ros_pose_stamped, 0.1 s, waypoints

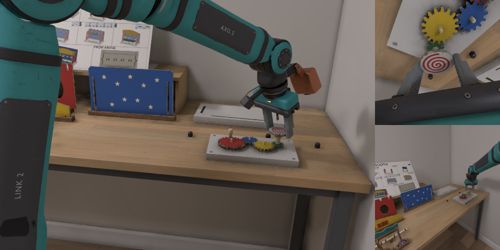R 689 -373 853, 30 -17 -94, 51 86 1, 54. Camera -252 -441 1210, 88 31 -36, 34 -94 2
pose: {position: {x: 0.6889, y: -0.3728, z: 0.8528}, orientation: {x: 0.260, y: 0.949, z: -0.044, w: 0.173}}
gripper: {position: 0.0540}

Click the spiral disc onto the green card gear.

pose: {position: {x: 0.6888, y: -0.3728, z: 0.8545}, orientation: {x: 0.259, y: 0.950, z: -0.043, w: 0.172}}
gripper: {position: 0.0441}
